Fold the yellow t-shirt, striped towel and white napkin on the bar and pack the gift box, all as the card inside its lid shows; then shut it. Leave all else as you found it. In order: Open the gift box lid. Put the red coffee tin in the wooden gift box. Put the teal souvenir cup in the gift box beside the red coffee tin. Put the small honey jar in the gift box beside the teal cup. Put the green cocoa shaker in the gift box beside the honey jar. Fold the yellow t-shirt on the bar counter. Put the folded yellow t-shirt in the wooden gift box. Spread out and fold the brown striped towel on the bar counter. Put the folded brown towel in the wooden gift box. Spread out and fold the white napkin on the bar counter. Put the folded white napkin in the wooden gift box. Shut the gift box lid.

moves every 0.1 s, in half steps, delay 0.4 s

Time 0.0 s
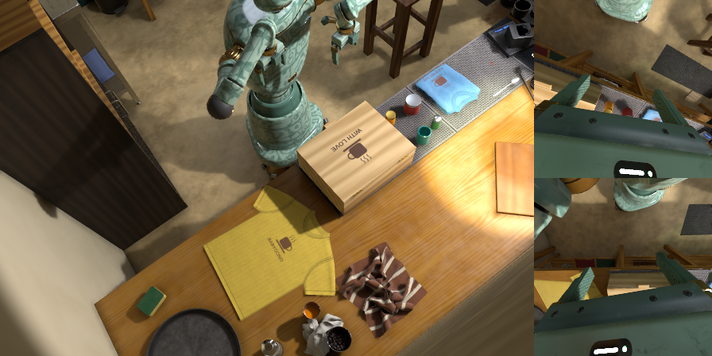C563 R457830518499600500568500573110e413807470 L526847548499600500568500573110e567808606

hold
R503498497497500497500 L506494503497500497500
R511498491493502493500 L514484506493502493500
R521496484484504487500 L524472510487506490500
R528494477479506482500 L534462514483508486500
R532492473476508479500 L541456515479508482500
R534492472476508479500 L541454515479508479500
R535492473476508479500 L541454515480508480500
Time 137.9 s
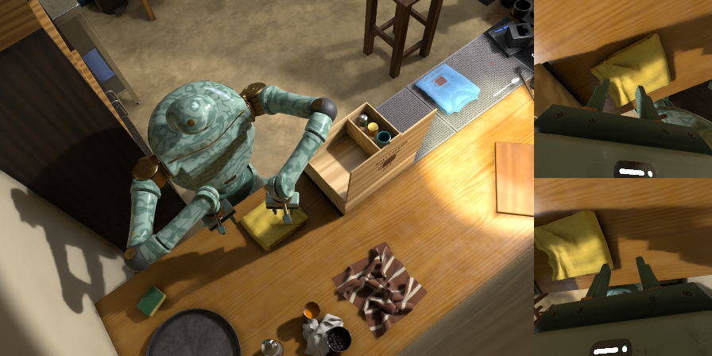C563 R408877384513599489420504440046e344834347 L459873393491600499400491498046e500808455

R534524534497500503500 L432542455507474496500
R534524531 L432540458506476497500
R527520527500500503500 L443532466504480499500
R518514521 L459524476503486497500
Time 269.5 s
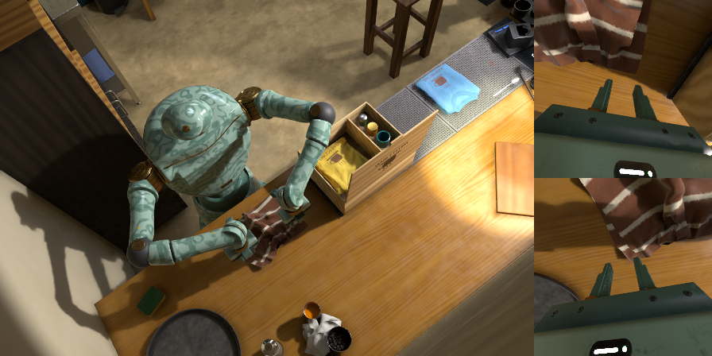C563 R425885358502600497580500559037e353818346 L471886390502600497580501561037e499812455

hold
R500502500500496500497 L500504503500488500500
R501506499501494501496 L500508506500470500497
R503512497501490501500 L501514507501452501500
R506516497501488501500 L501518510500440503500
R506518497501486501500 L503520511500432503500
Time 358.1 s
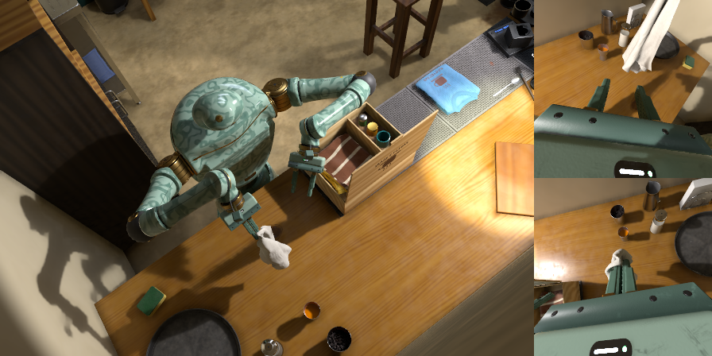C563 R446818354536580453421500439002e360797359 L479835395476557422404500530044e537823491

R497544559504500504500 L506496514
R499536547504500504500 L503494511
R499526535 L503496508503500500500
R499514518 L501498504
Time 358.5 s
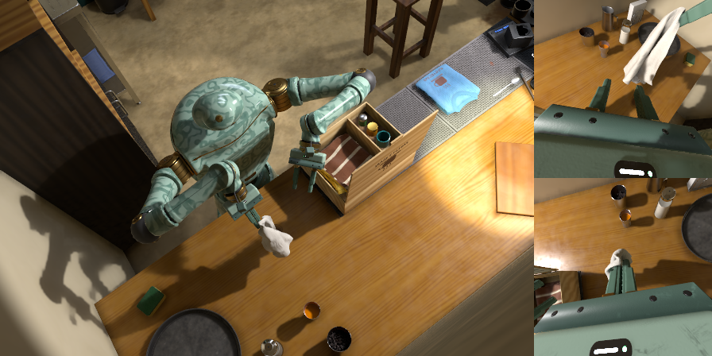C563 R446827367534583456421500439002e363799358 L480834398476560423404500530041e537822493

R499504507
hold
hold
R500510497
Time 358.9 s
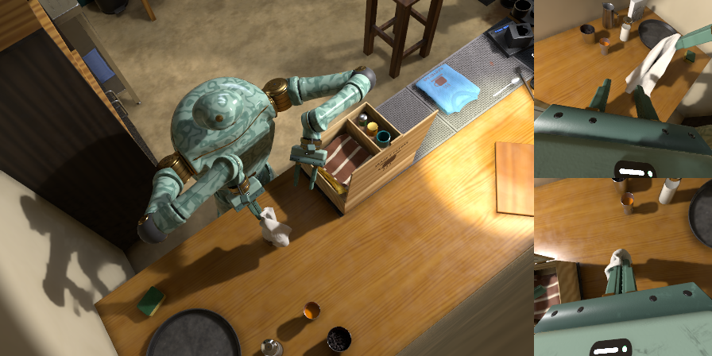C563 R445834376532585458421500439002e368799358 L481833400476562425405499530041e537821495

R500524494503500500500
R501538490
R503546486501500501500
R504546479501500501500
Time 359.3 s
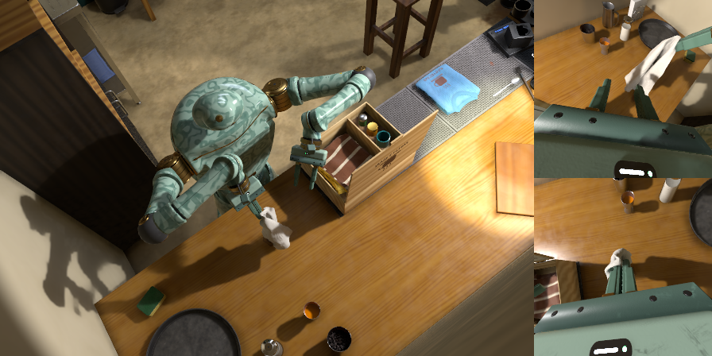C563 R445835376532585458421500439002e369800358 L481833400476562425405499530041e536821495

R507540470503500503500
R508534460
R510530456503500500500
R508528455503500500500
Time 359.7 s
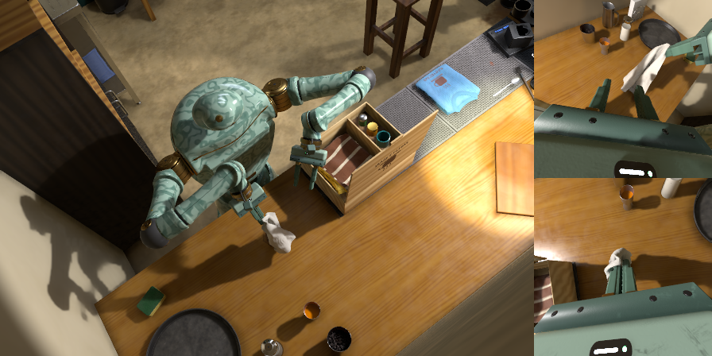C563 R446843373532586459421500439002e369804356 L481833400476562425405500530041e537821495

R508528455503500503500
R507530456503498503500
R505532458501496504500
R503536460501492504500
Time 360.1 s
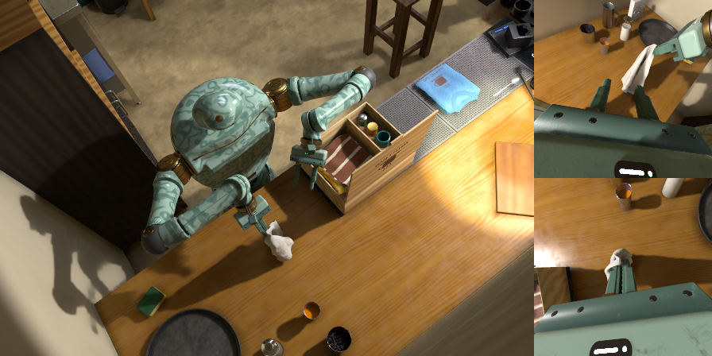C563 R448850365531587461421501439002e367810353 L481833400476562425405500530041e536821495

R501538462503492506500
R498540462503492506500
R498540462501492507500
R500538463501490507500
